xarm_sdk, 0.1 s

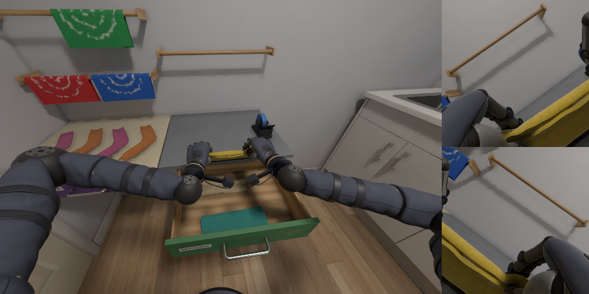R 588 -110 867, 65 24 -72, 69 22 69, 3, tips 16 41 125, 25 58 126, 7 60 125, -10 43 56, -22 42 51. L 566 51 867, 68 -7 -73, -73 3 -69, 4, tips 15 -38 125, 25 -56 127, 7 -57 127, -10 -43 56, -22 -42 51. Base. Head 0 39. Camera 136 0 1255, 78 0 -63, 0 -100 0
right.set_servo_cartesian([587.8, -109.8, 866.7, 136.4, -1.5, 108.9])
right.set_gripper_position(27)
right.move_thumb(15.6, 40.9, 124.5)
right.move_index(24.7, 58.2, 126.2)
right.move_middle(6.7, 59.6, 125.1)
right.move_ring(-10.5, 43.2, 55.7)
right.move_little(-22.1, 41.9, 50.8)
left.set_servo_cartesian([566.1, 51.1, 867.4, -136.5, -1.8, -94.0])
left.set_gripper_position(33)
left.move_thumb(15.5, -38.1, 125.3)
left.move_index(25.0, -56.4, 127.1)
left.move_middle(6.5, -57.4, 126.5)
left.move_ring(-10.4, -42.8, 56.0)
left.move_little(-21.8, -41.6, 51.1)
base.move(0.0, 0.0, 0.0)
head.move(0.0, 39.0)

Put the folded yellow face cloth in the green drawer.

right.set_servo_cartesian([576.1, -111.6, 875.9, 139.0, -1.4, 108.9])
right.set_gripper_position(2)
right.move_thumb(16.6, 59.4, 116.8)
right.move_index(21.8, 45.9, 121.8)
right.move_middle(6.2, 51.2, 121.3)
right.move_ring(-10.7, 43.5, 55.5)
right.move_little(-21.5, 41.3, 51.0)
left.set_servo_cartesian([554.0, 49.7, 876.9, -139.3, -1.7, -93.8])
left.set_gripper_position(0)
left.move_thumb(16.6, -58.6, 117.5)
left.move_index(21.1, -42.2, 122.1)
left.move_middle(5.8, -46.5, 121.6)
left.move_ring(-10.6, -42.5, 56.0)
left.move_little(-21.4, -41.5, 51.1)
base.move(-0.1, 0.0, 0.0)
